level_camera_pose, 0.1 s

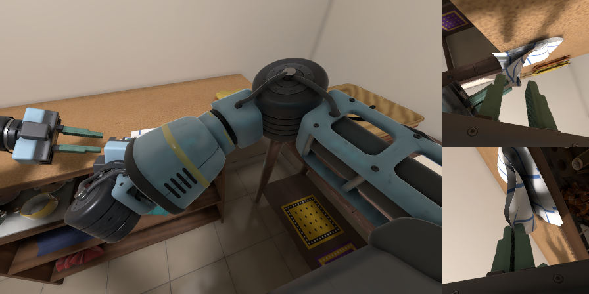R -228 286 296, -31 26 92, -21 92 -33, 2. L -310 278 297, 81 48 33, -9 -47 88, 28. Base. Head -19 45. Camera 1191, 0 70 71, 100 0 0
R443572324469526592479592467002 L423569324581548533491453588028 B500500500 E500500

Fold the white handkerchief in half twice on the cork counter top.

R444570324469529591474589463000 E501500
